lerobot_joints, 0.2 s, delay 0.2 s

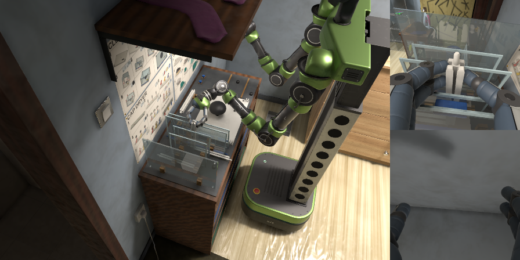R joints 17 16 121 -14 -104 17, 611 -468 1054, 72 -64 -27, 20 -17 96, 123, tips 0 -71 145, 12 69 146, -12 69 146. L joints -16 9 112 -67 -78 156, 537 326 1021, -5 95 -30, 100 5 1, 16, tips 0 17 145, 12 -16 146, -12 -16 146. Torso joints 567. Base. Camera 185 1222 2105, 23 -60 -76, -93 -36 0
{"right_j1.pos": 17.0, "right_j2.pos": 15.6, "right_j3.pos": 121.4, "right_j4.pos": -14.2, "right_j5.pos": -104.5, "right_j6.pos": 16.8, "right_grip.pos": 97, "right_thumb_x.pos": 0.0, "right_thumb_y.pos": -70.8, "right_thumb_z.pos": 145.0, "right_index_x.pos": 11.5, "right_index_y.pos": 68.7, "right_index_z.pos": 146.5, "right_middle_x.pos": -11.5, "right_middle_y.pos": 69.1, "right_middle_z.pos": 146.2, "left_j1.pos": -15.6, "left_j2.pos": 9.0, "left_j3.pos": 112.0, "left_j4.pos": -66.6, "left_j5.pos": -77.9, "left_j6.pos": 156.1, "left_grip.pos": 12, "left_thumb_x.pos": 0.0, "left_thumb_y.pos": 16.7, "left_thumb_z.pos": 145.5, "left_index_x.pos": 11.5, "left_index_y.pos": -16.1, "left_index_z.pos": 145.7, "left_middle_x.pos": -11.5, "left_middle_y.pos": -16.1, "left_middle_z.pos": 145.7, "t1.pos": 567.3, "forward.pos": 0.0, "left.pos": 0.0, "turn_left.pos": 0.0}

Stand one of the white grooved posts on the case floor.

{"right_j1.pos": 17.0, "right_j2.pos": 15.5, "right_j3.pos": 121.5, "right_j4.pos": -14.2, "right_j5.pos": -104.5, "right_j6.pos": 16.7, "right_grip.pos": 97, "right_thumb_x.pos": 0.0, "right_thumb_y.pos": -70.5, "right_thumb_z.pos": 144.9, "right_index_x.pos": 11.5, "right_index_y.pos": 68.7, "right_index_z.pos": 146.5, "right_middle_x.pos": -11.5, "right_middle_y.pos": 69.2, "right_middle_z.pos": 146.2, "left_j1.pos": -16.1, "left_j2.pos": 6.6, "left_j3.pos": 115.1, "left_j4.pos": -66.7, "left_j5.pos": -78.6, "left_j6.pos": 155.5, "left_grip.pos": 1, "left_thumb_x.pos": 0.0, "left_thumb_y.pos": -6.7, "left_thumb_z.pos": 135.0, "left_index_x.pos": 11.5, "left_index_y.pos": 3.5, "left_index_z.pos": 137.5, "left_middle_x.pos": -11.5, "left_middle_y.pos": 3.6, "left_middle_z.pos": 137.0, "t1.pos": 567.3, "forward.pos": 0.1, "left.pos": -0.1, "turn_left.pos": 0.0}
